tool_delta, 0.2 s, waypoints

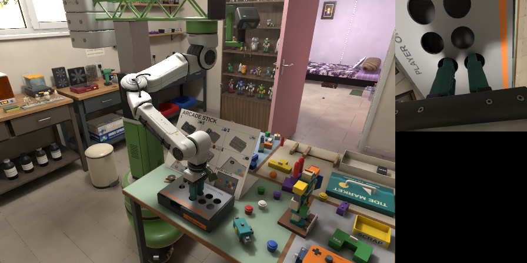R -11 625 738, -3 100 -1, -67 -3 -75, 24. Base. Camera 686, 0 43 90, 100 1 0

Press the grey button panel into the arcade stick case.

R502497501500500500476
